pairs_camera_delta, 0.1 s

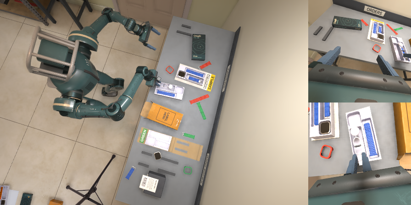R 33 -135 1220, 51 27 82, -22 96 -18, 15. L 16 -430 1198, 80 31 52, -26 95 -17, 110. Base. Camera 1243, 0 -18 -98

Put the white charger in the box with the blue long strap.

R: position x=+12 y=+4 z=+12 rotation rx=-0.1 ry=-0.1 rz=-0.3 grip=-5 | L: position x=+0 y=+0 z=+0
